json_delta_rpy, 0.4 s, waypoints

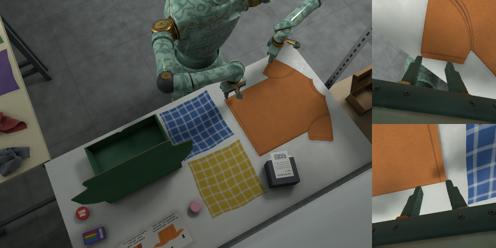R 510 -73 862, 2 0 -100, 0 -100 0, 46. L 425 216 859, 0 0 -100, 49 -87 0, 46. Base. Camera 1055 -525 2210, -35 13 -93, 45 89 -5

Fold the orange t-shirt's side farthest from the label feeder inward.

{"right": {"position": {"x": -5.8, "y": 3.5, "z": -43.6}}, "left": {"position": {"x": 0.5, "y": -4.0, "z": -43.9}, "rotation": {"roll": 0.0, "pitch": 0.1, "yaw": 0.0}}, "base": {"forward": 0.0, "left": -0.1, "turn_left": 0.0}}
